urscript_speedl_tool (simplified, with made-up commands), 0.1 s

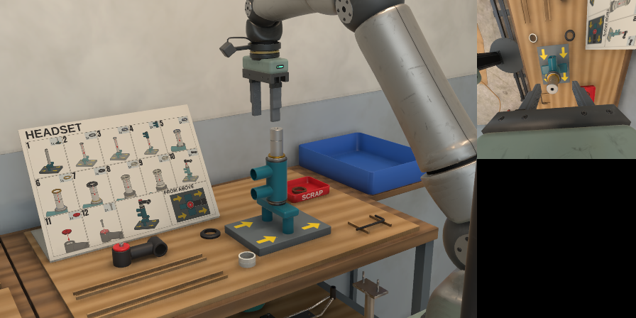R 51 280 1200, 0 100 0, -52 0 86, 62. Camera 581, -1 30 95, 100 3 0

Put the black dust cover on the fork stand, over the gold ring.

speedl(in_tool([0.133, 0.096, 0.202, 0.00, 0.00, 0.00]), a=5)
rq_move(110)
